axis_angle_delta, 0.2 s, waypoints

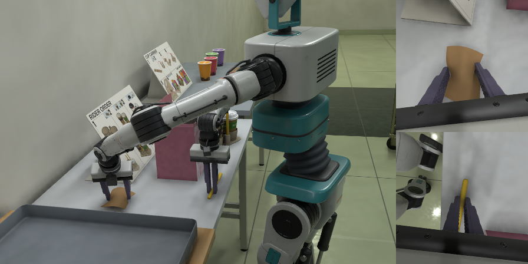R 276 124 14, 2 -6 -100, 95 31 0, 10. L 539 318 16, 28 -38 -88, -81 -59 0, 59. Base. Camera -485 1319 775, 52 -77 -36, -84 -54 -5

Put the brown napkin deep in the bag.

right position: 0.0 0.0 0.0; rotation: -0.94 0.30 0.17 0.1; gripper: 0.7
left position: -0.1 -0.1 -0.3; rotation: 0.74 0.65 -0.15 0.1; gripper: 4.9
base: 0.0 0.0 0.0
